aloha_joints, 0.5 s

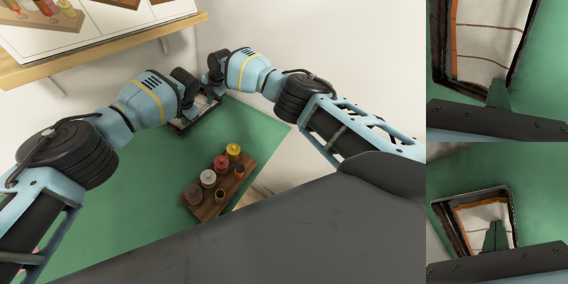R joints 109 15 -81 39 81 -71 82, 735 -192 37, 22 13 -97, -83 -50 -26, 0. L joints 110 -11 -89 41 68 -83 -5, 639 -45 37, 21 12 -97, -83 -50 -24, 0. Torso joints 371. Base. Head -19 54. Camera 196 -24 483, 55 -19 -81, -32 -95 0
[1.928, -0.198, -1.562, 0.721, 1.191, -1.445, -0.079, 0.00, 1.906, 0.266, -1.420, 0.673, 1.414, -1.237, 1.424, 0.00, 0.371, 0.000, 0.000, 0.000, -0.330, 0.948]

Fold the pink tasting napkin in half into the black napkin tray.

[1.944, -0.176, -1.571, 0.785, 1.171, -1.460, -0.037, 0.01, 1.922, 0.315, -1.457, 0.756, 1.446, -1.198, 1.462, 0.05, 0.372, 0.000, 0.000, 0.000, -0.330, 0.948]
